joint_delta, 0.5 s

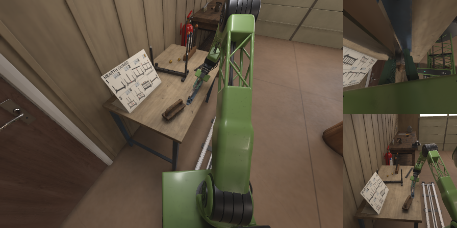R joints 11 54 92 26 72 -3, 817 -44 793, -45 51 -73, -49 -83 -28, 20. Torso joints 573. Base. Camera 15 190 1487, 62 -4 -78, -6 -100 0

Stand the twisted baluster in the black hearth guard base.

R452379633605152424480 B500500500
